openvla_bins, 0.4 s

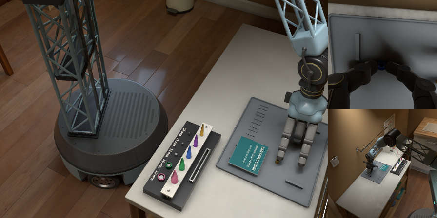R 431 76 1069, 11 70 71, -47 67 -58, 12, tips 0 -20 175, 30 120 161, 0 15 177, -30 121 160. Base. Camera 881, 0 -66 -75

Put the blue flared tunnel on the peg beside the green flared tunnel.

128 126 126 128 126 125 0 128 128 128 128 122 132 128 128 128 128 125 131 128 128 128
